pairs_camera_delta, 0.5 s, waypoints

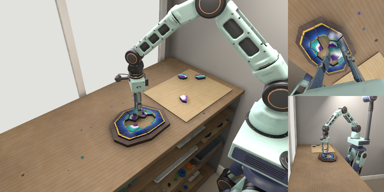R -29 55 1042, 2 79 61, -22 -59 78, 45. Base. Camera 754, -1 -80 -61

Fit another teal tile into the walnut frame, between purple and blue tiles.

position x=-37 y=+40 z=-29 rotation rx=-0.2 ry=-5.0 rz=-3.8 grip=-6 | base forward=+0 left=+0 turn_left=+0.0
